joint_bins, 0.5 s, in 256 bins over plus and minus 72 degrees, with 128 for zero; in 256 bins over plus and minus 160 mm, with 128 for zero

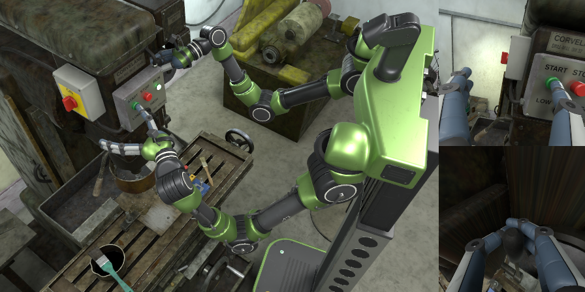R joints -7 47 104 52 -88 79, 755 -24 531, 89 31 -35, 34 -94 1, 0, tips 0 -3 142, 12 -1 144, -12 1 145. L joints 27 32 123 82 -75 63, 657 305 587, 98 -15 14, -17 -98 9, 126, tips 0 76 145, 12 -74 147, -12 -74 147. Torso joints 767. Base. Camera 148 870 1355, 24 -60 -77, -93 -37 1

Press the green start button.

128 128 128 128 128 128 0 128 128 128 128 128 128 128 128 128 130 126 132 130 127 129 255 128 127 128 128 128 128 128 128 128 128 128 128 128
